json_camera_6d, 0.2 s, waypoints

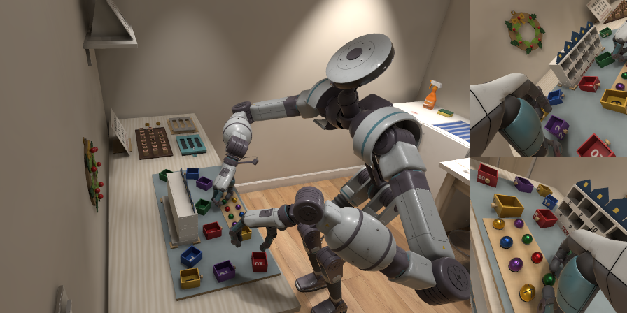R -52 201 1415, -6 87 49, -56 38 -74, 17, tips 24 32 133, 26 84 135, 9 54 93. L 52 275 1031, -20 83 52, 96 28 -7, 58, tips 21 -19 153, 30 -97 155, 6 -97 154. Base. Camera 909, 5 -86 -51
{"right": {"position": [-0.052, 0.201, 1.415], "rotation": [0.828, 0.318, -0.463, -0.558, 0.376, -0.740], "gripper": 0.017, "thumb": [0.024, 0.032, 0.133], "index": [0.026, 0.084, 0.135], "middle": [0.009, 0.054, 0.093]}, "left": {"position": [0.052, 0.275, 1.031], "rotation": [0.205, -0.487, 0.849, 0.958, 0.277, -0.073], "gripper": 0.058, "thumb": [0.021, -0.019, 0.153], "index": [0.030, -0.097, 0.155], "middle": [0.006, -0.097, 0.154]}, "base": [0.000, 0.000, 0.000]}

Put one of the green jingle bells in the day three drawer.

{"right": {"position": [-0.052, 0.203, 1.416], "rotation": [0.822, 0.321, -0.471, -0.567, 0.369, -0.737], "gripper": 0.008, "thumb": [0.024, 0.036, 0.133], "index": [0.027, 0.076, 0.135], "middle": [0.009, 0.054, 0.092]}, "left": {"position": [0.052, 0.275, 1.030], "rotation": [0.198, -0.489, 0.849, 0.960, 0.270, -0.069], "gripper": 0.058, "thumb": [0.021, -0.019, 0.153], "index": [0.030, -0.095, 0.155], "middle": [0.006, -0.097, 0.154]}, "base": [-0.001, 0.001, 0.000]}
